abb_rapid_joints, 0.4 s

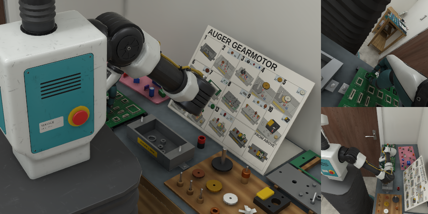R joints -5 47 110 84 -92 -78, 310 -321 46, 0 -1 -100, -11 99 -1, 3, tips 16 33 125, 16 60 125, 6 43 70, -10 40 62, -21 40 56. Torso joints 447. Base. Camera -884 334 1039, 66 -48 -58, -55 -83 6
MoveAbsJ [-4.9,47.5,110.0,83.7,-92.1,-77.9], vmax, fine, tool0;
g_MoveTo 3.3;
Set_thumb [15.7,33.5,124.7];
Set_index [16.0,60.1,125.3];
Set_middle [6.3,43.5,69.6];
Set_ring [-9.7,40.5,62.0];
Set_little [-21.3,39.6,56.1];
Set_torso [447.3];
Set_base [0.0,0.0,0.0];

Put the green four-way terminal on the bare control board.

MoveAbsJ [-6.1,47.1,110.0,82.9,-91.5,-79.7], vmax, fine, tool0;
g_MoveTo 0.2;
Set_thumb [16.2,37.4,123.7];
Set_index [16.5,56.5,124.5];
Set_middle [6.2,43.4,69.4];
Set_ring [-9.8,40.6,61.7];
Set_little [-21.1,39.5,56.1];
